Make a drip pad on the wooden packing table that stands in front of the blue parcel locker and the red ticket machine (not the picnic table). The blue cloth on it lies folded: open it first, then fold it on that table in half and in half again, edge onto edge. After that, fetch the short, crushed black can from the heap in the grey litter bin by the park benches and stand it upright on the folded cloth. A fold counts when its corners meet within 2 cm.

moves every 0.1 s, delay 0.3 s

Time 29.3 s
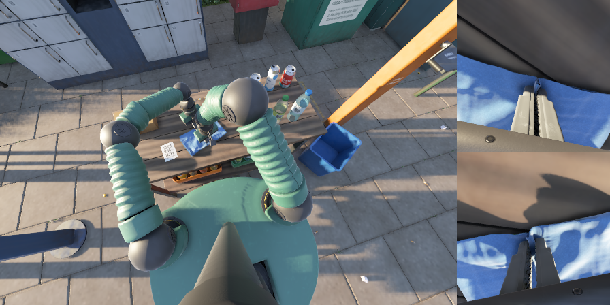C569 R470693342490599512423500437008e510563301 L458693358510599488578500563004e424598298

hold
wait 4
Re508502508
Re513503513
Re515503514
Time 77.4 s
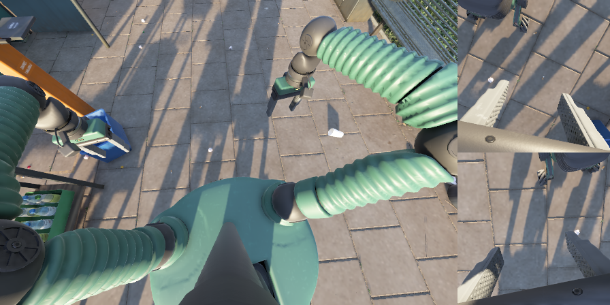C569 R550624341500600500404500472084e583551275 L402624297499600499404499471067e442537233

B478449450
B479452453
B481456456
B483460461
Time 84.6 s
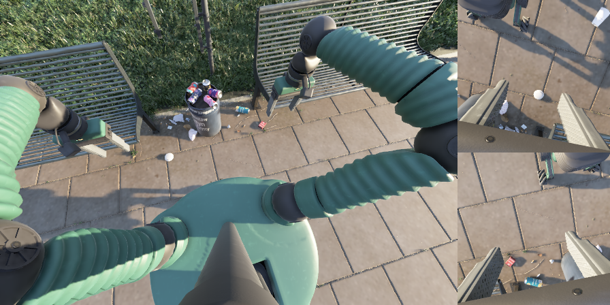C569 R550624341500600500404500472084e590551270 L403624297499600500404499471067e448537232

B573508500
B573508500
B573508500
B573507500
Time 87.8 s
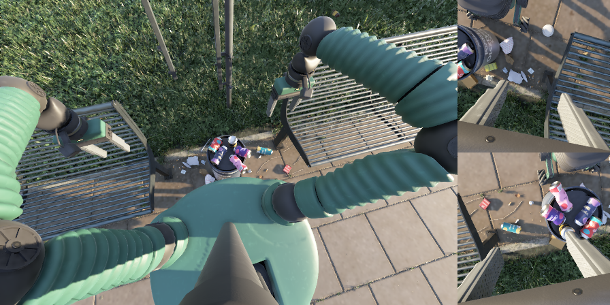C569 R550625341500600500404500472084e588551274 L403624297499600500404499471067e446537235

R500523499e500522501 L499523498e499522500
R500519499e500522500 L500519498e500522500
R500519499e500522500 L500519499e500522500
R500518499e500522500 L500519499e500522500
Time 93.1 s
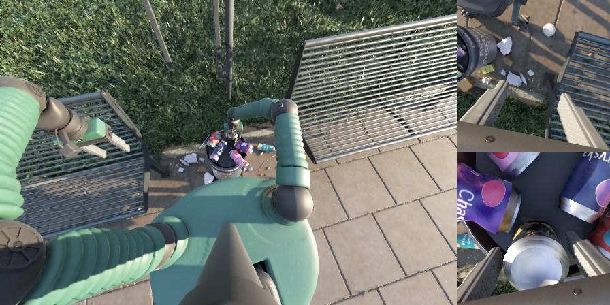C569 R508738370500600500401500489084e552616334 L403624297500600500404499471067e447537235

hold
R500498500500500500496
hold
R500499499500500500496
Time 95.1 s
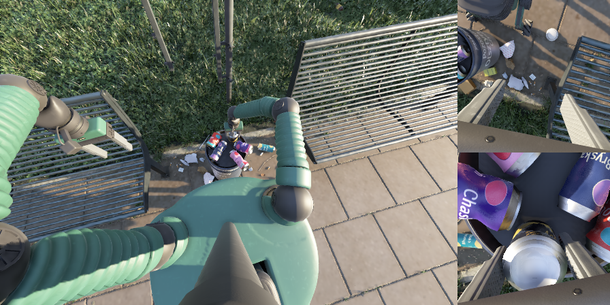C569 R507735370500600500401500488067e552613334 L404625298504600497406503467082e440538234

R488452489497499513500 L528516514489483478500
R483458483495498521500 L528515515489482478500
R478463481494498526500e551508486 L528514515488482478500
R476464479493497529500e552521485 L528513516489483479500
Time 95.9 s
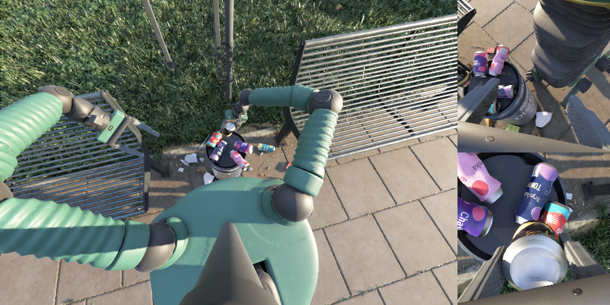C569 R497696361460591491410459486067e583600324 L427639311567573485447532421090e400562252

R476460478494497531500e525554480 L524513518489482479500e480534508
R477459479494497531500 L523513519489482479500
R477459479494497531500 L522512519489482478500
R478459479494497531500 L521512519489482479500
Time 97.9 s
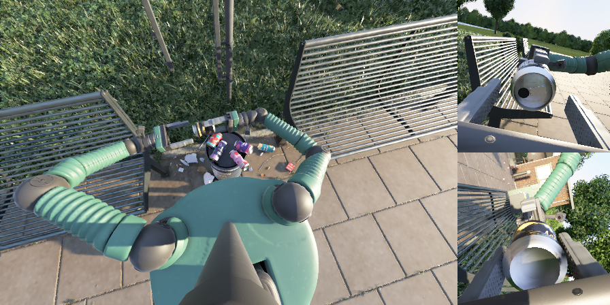C569 R473655339404500471500400499067e596652305 L459654335596500528528500404086e383601260

hold
L501498499
hold
L500499499500500500496
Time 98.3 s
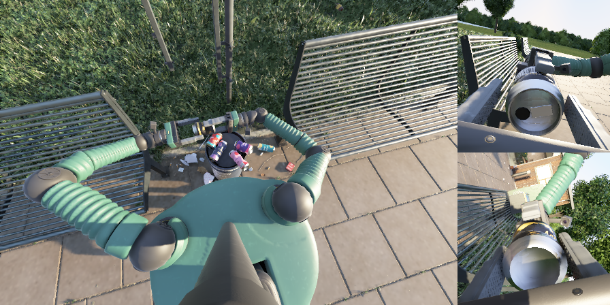C569 R473655338404500471500400500067e595652304 L469654339596500529529500404083e385601264

L500499499
L500499499500500500496
hold
L500498499500500500496
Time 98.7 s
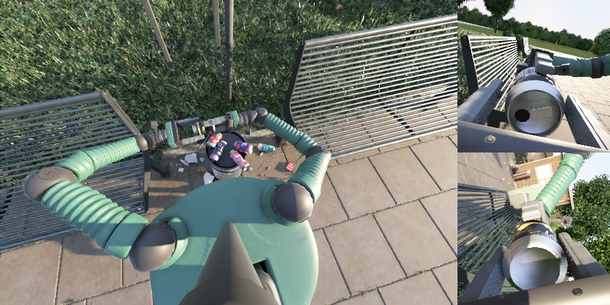C569 R473655339404500471500400500067e596652305 L469654339596501529529500404079e385601264

hold
L500498499500500500496
hold
L500499500500500500496
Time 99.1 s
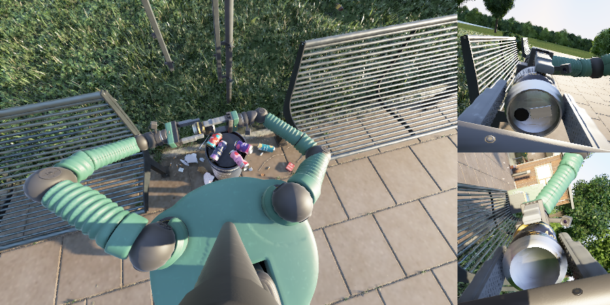C569 R473655339404500472500400500067e596652305 L469654339596501529529500404071e385601264

hold
hold
R500499498500499500500
hold
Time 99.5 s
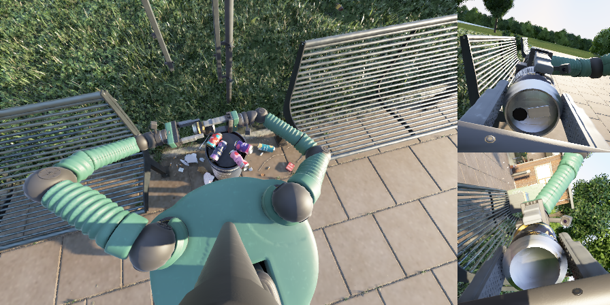C569 R473655339404500472501400500067e596652304 L469654339596500528528500404067e385601264

hold
R500498498500500500521
hold
L500498499501499500506
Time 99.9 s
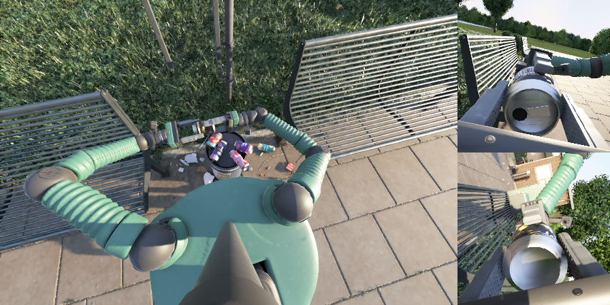C569 R473655339404500471501400500067e595652305 L470654339596501528528500404067e385601264

hold
R502499500 L501499499500500500500
R512499502 L501499499
R524498506 L498498498
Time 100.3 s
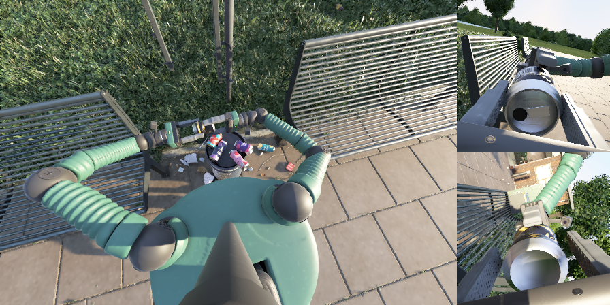C569 R473655338404499471501400500088e596652304 L469654339596500529529500404067e385601264

R537497510501500498500 L488497495500501501500
R545494510502499495500e518484491 L477494490501502504500
R545485506504499487500e524465494 L470486484502505512500
R540476501506500480500 L468477480502508520500
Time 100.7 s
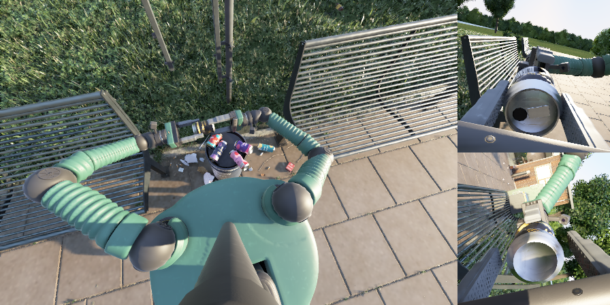C569 R480655340404500472500400500088e598651303 L469653339596501529529500404067e385601264

R537470497507500475500 L468471477503510526500
R537468497507499473500 L469469476503511528500
R537467497508499473500 L468468476503512529500
R536467497508499473500e502427490 L467467477503512529500
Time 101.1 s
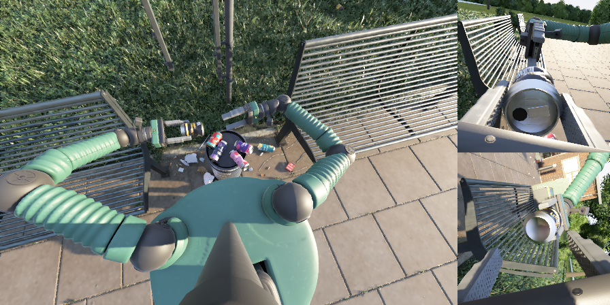C569 R500647343408527473474404492088e610629299 L454646331595525520518509402067e389579256

R537467497508500473500e495432488 L467467477503512529500
R538466498508500472500e489435487 L466467477503512530500
R539465498508499472500 L465466478503512530500
R539465498508499473500 L464465478503512529500
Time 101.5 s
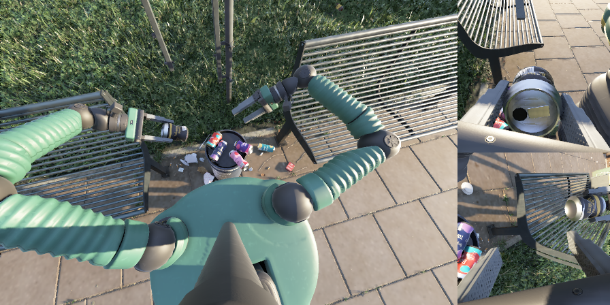C569 R513635342423560477443420483088e613604296 L442634323581557509500516401067e401560251

R539465498507500473500 L464466478503512529500
R540464498507500472500 L464465478503512529500
R540463498508499472500e474460486 L463464479502512530500
R539464498508499473500e475467487 L463464480502511529500
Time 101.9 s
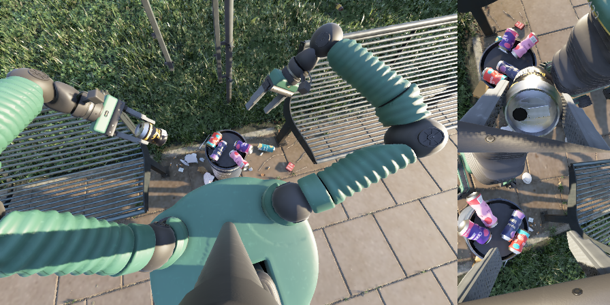C569 R532619342457589487414455475088e605573287 L426619313547588501475515404067e425543242

R533470499506500478500 L469469483502509524500
R524477499504500484500 L478477487501507518500
R513487500502499491500 L488487493501504510500
R504495500 L495495497500502504500
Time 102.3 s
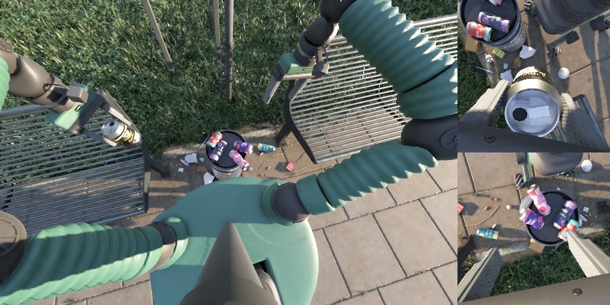C569 R547605342492600498404492472088e595559281 L411606305509600500457504410067e443538237

R500499500500500499500
hold
hold
hold
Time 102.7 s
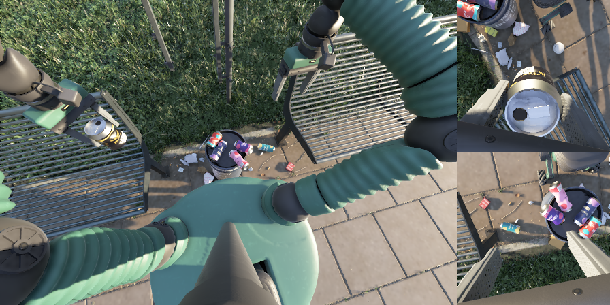C569 R551602342500600500404500471088e592556280 L408603303500600500453500412067e447537236

hold
L499499499
L498499498
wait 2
R500499498 L500499499
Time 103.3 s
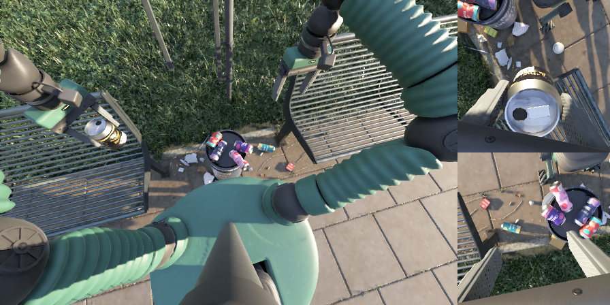C569 R551602342500600500404500471088e592556280 L408603303500600500453500412067e447537236

hold
B498500502
B490501507
B479502514
L500497495501500500500 B469503521
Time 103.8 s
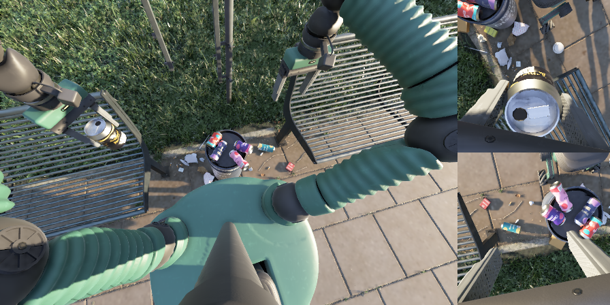C569 R551603342500600500404500471088e592556280 L408603303500600500453500412067e447537235

B459504527
R499497496 B450505533
L499499497 B443505538
B439504542
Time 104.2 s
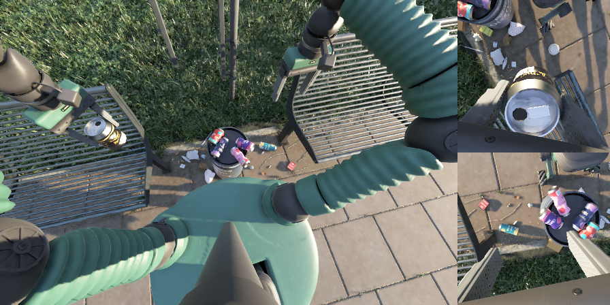C569 R551603341500600499404500471088e592556278 L408603303500600500453500412067e447537234

B435504545
B433505546
B434505545
B436505543
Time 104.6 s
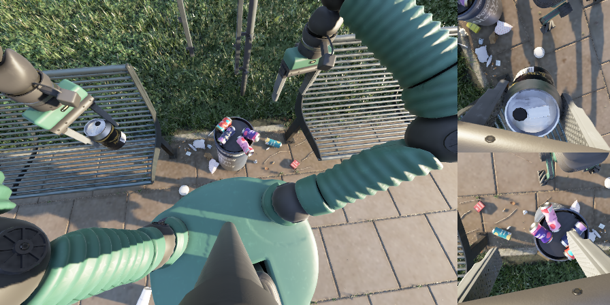C569 R551602342501600499404500471088e593556280 L408603303500600500453501412067e448537235

B440504541
B446504537
B454504532
B462504526
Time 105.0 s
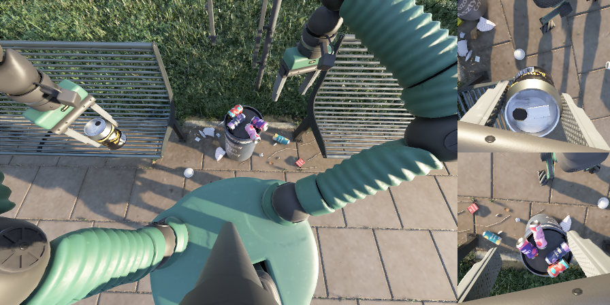C569 R551602342501600500404500471088e593556281 L408603303500600501453501412067e448537236

B472503519
B482502512
hold
B497502503
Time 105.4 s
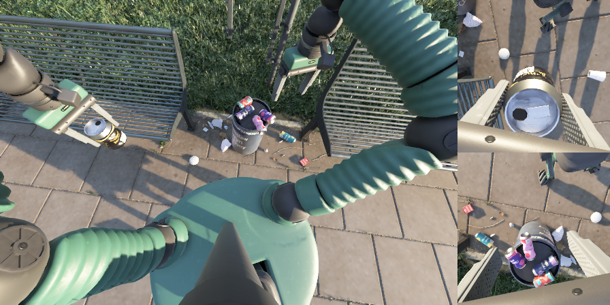C569 R551602342500600500404500471088e592556281 L408603304500600501453501412067e448537237

B497506507
B493511512
B490516516
B487521521
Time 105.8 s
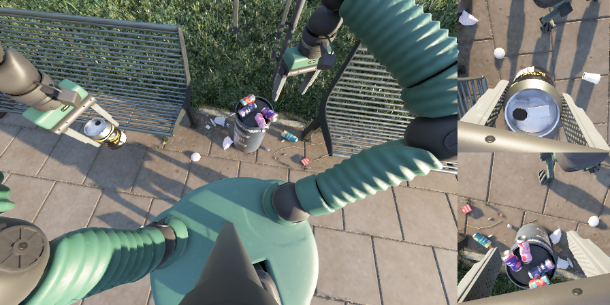C569 R551603342500600500404500471088e592556280 L408603303500600501453501412067e447537236

B484525526
B481528530
B478532534
B475535539
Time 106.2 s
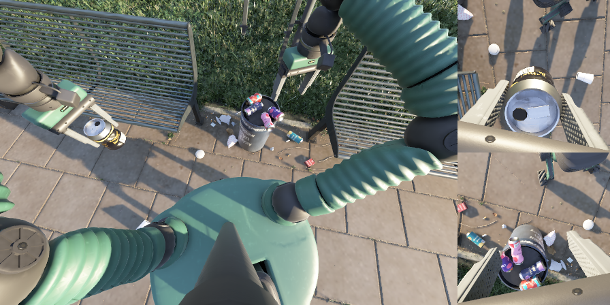C569 R550603341500600499404500471088e589556279 L407603303500600500453500412067e445537233

B472539543
B470542546
B468546550
B466548553
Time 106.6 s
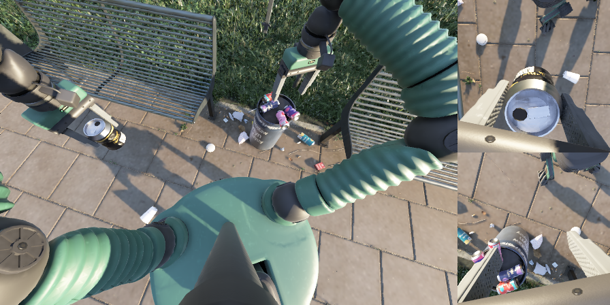C569 R550603341500600499404500471088e589556279 L407603303500600500453500412067e445537232

B464551555
B462553558
B460555561
B459556562
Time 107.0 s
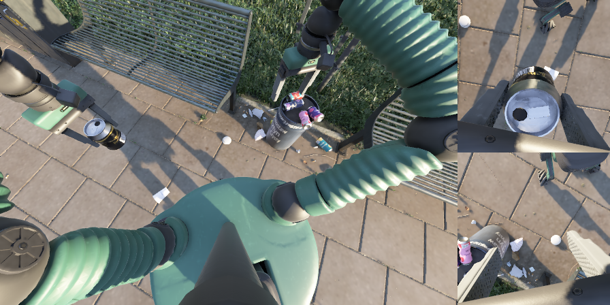C569 R550603341500600499404500471088e592556279 L407603303500600500453500412067e447537235

B458558563
B458559565
B457559566
B456560566
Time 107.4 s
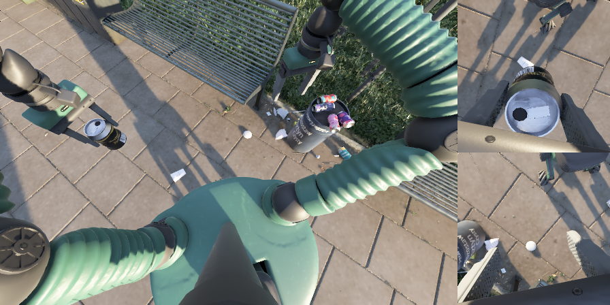C569 R550603342500600499404500471088e592556280 L408603303500600500453501412067e448537235

B456560566
B457559565
B458559565
B458558564
